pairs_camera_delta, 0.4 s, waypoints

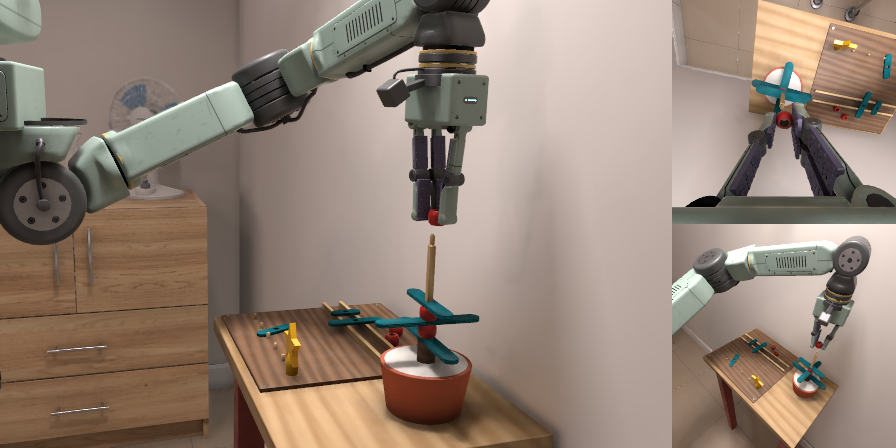R 118 -20 765, -3 98 19, -49 -18 85, 20. Base. Camera 353, 3 -98 -18

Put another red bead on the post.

position x=+0 y=+4 z=-2 rotation rx=-0.2 ry=+0.3 rz=-0.2 grip=-9 | base forward=+0 left=+0 turn_left=+0.0
